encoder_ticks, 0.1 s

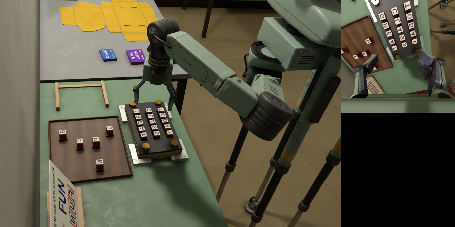R joints -65 105 69 123 66 99 47, 596 -1 187, 1 1 -100, -94 33 -1, 96. Torso joints 619. Base. Camera 881 838 879, -30 -71 -63, -95 28 14
1313,3244,2833,3443,2803,3172,2582,96,619,0,0,2048

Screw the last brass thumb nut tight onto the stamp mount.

1321,3249,2829,3443,2792,3174,2571,120,619,0,0,2048
